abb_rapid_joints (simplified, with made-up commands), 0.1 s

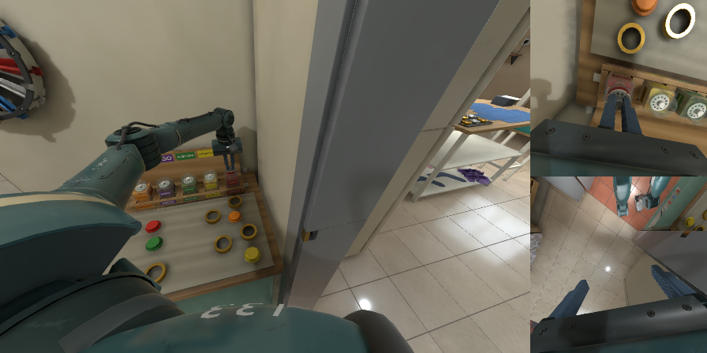R joints -21 134 55 105 136 -99 49, 348 -229 1291, 0 0 -100, 0 100 0, 110. L joints 77 49 -82 52 84 -84 45, 562 457 942, -1 1 -100, -68 74 1, 11. Torso joints 455. Base. Head 29 40. Camera 104 41 1392, 67 36 -64, 48 -88 0
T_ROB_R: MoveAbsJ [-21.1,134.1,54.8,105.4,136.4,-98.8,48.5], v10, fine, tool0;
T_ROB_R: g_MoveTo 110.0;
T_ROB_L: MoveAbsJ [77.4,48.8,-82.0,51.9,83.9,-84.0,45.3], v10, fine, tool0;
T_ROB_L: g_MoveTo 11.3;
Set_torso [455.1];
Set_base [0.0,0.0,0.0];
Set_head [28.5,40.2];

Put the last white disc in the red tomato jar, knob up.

T_ROB_L: MoveAbsJ [77.1,48.5,-81.9,51.1,83.9,-83.7,44.9], v40, fine, tool0;
T_ROB_L: g_MoveTo 0.2;
